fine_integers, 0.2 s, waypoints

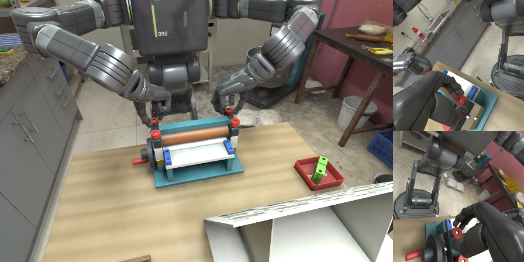R 461 -125 1060, 0 1 -100, -78 62 1, 22, tips 14 30 124, 24 66 125, 5 68 125, -9 40 60, -21 40 54. L 465 100 1058, 0 1 -100, 50 87 1, 22, tips 17 -30 124, 24 -67 125, 6 -67 125, -10 -42 58, -22 -41 53. Base. Camera 966 -112 1429, -75 17 -64, 23 97 -1
46086,-12453,106043,-13609,28255,161,2222,1400,2956,12359,2417,6595,12478,541,6762,12460,-935,3984,5958,-2128,3959,5404,46537,9998,105847,-8043,-30366,-100,2191,1663,-3029,12352,2364,-6725,12511,626,-6714,12505,-974,-4159,5828,-2183,-4113,5294,0,0,0

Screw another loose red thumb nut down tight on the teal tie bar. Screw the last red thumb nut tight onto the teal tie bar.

46098,-12362,105992,-19273,24777,41,2167,1453,2849,12409,2356,6493,12471,544,6683,12427,-989,3985,6308,-2113,3909,5709,46414,9974,105845,-1330,-31407,8,2160,1584,-2920,12393,2357,-6753,12506,623,-6655,12493,-975,-4111,6227,-2121,-4012,5649,1,1,4
